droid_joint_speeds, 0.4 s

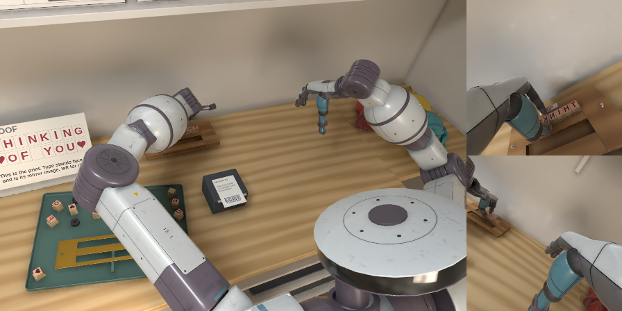R joints 107 55 -40 117 -116 101 -135, 720 -282 245, 0 0 -100, 100 0 0, 119, tips 21 -14 152, 30 130 154, 6 130 155. L joints 141 27 -116 79 70 -54 68, 976 104 52, 3 1 -100, -100 -8 -3, 9, tips 21 -37 153, 23 -78 155, 9 -55 79. Torso joints 277. Base. Camera -14 418 1018, 60 -35 -72, -39 -91 12

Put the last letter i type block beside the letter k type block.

[0.01, -0.01, 0.00, 0.00, 0.00, 0.01, 0.00, 0.00, 0.000, 0.000, 0.000, 0.000, 0.000, 0.000, 0.000, 0.000, 0.000, 0.17, 0.20, 0.02, 0.31, 0.08, 0.01, -0.17, 0.91, 0.000, 0.000, 0.000, 0.001, -0.004, 0.000, 0.000, 0.003, 0.022, -0.004, 0.000, 0.000, 0.000]
